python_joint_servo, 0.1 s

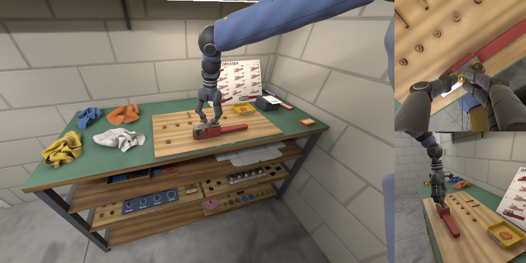R joints 130 26 -128 105 -63 29 -75, 761 -143 105, 1 0 -100, -52 -85 -1, 8, tips 0 -16 176, 15 14 177, -15 16 177. Torso joints 522. Camera 142 -15 511, 79 -9 -60, -12 -99 0
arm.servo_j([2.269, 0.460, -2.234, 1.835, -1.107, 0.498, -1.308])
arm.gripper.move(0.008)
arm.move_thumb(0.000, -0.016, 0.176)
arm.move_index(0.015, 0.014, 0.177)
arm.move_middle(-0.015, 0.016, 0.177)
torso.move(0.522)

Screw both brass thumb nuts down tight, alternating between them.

arm.servo_j([2.237, 0.476, -2.188, 1.827, -1.157, 0.479, -0.870])
arm.gripper.move(0.004)
arm.move_thumb(0.000, -0.013, 0.174)
arm.move_index(0.015, 0.014, 0.176)
arm.move_middle(-0.015, 0.014, 0.177)
